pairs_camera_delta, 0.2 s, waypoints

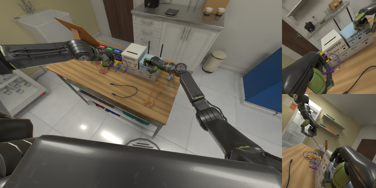R 35 -180 649, -67 15 73, -55 -75 -36, 18, tips 17 24 106, 17 70 108, 6 44 74, -10 40 66, -22 39 60. L -186 -179 601, 6 43 90, -38 84 -38, 0, tips 17 -36 105, 19 -54 108, 6 -45 63, -10 -43 56, -22 -42 51. Base. Head 7 57. Camera 603, 0 -55 -84

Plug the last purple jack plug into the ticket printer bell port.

R: position x=+0 y=+0 z=+0 grip=+1 thumb thumb_x=+0 thumb_y=+0 thumb_z=+0 index index_x=+0 index_y=+0 index_z=+0 middle middle_x=+0 middle_y=+0 middle_z=+0 ring ring_x=+0 ring_y=+0 ring_z=+0 little little_x=+1 little_y=+0 little_z=-1 | L: position x=-10 y=-10 z=+1 rotation rx=-0.6 ry=-5.9 rz=-12.9 thumb thumb_x=+4 thumb_y=-19 thumb_z=-11 index index_x=+4 index_y=+19 index_z=-14 middle middle_x=+0 middle_y=+0 middle_z=+1 ring ring_x=+0 ring_y=+1 ring_z=+0 little little_x=+0 little_y=+0 little_z=+0
